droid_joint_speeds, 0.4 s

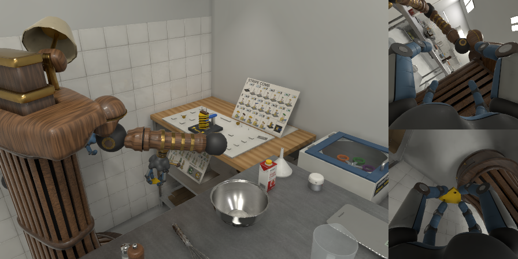R joints 56 83 -118 129 76 -62 -87, 444 -144 671, -11 24 -97, -94 29 18, 44, tips 0 -31 179, 32 0 179, 0 33 179, -36 -1 179. L joints -49 -36 51 141 136 -82 130, 257 93 988, -25 -92 30, 38 19 90, 138, tips 0 79 179, 78 0 179, 0 -79 179, -78 0 179. Torso joints 174. Base. Camera -675 -1123 1714, 76 48 -44, 52 -85 -2

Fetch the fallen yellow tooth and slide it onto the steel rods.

[0.04, 0.02, 0.04, 0.02, 0.03, -0.01, 0.04, 0.85, 0.000, 0.000, 0.000, 0.000, 0.000, 0.000, 0.000, 0.000, 0.000, 0.000, 0.000, 0.000, 0.00, 0.00, 0.00, 0.00, 0.00, 0.00, 0.00, 0.29, 0.000, 0.000, 0.000, 0.000, 0.000, 0.000, 0.000, 0.000, 0.000, 0.000, 0.000, 0.000, 0.000, 0.000, 0.000, 0.000]
